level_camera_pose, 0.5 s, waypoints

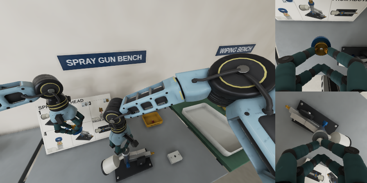R -70 444 229, 0 100 1, -63 1 -77, 0, tips 15 -10 128, 19 7 128, -19 4 130, -19 -5 130. L -289 373 267, 0 100 0, 95 0 32, 18, tips 19 17 130, 19 -17 130, -19 -4 125, -19 5 125. Base. Camera 634, 0 54 84, 100 0 0
R483611307500600501437501423000t500500500i500500500m500500500r500500500 L428593317500600500595500532018t500500500i500500500m500500500r500500500 B500500500

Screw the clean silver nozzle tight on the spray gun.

R483612308500600501424500436000t503525484i500463470m500460462r500540462 L428593317500600500595500532003t500468483i498545463m500530477r500470476
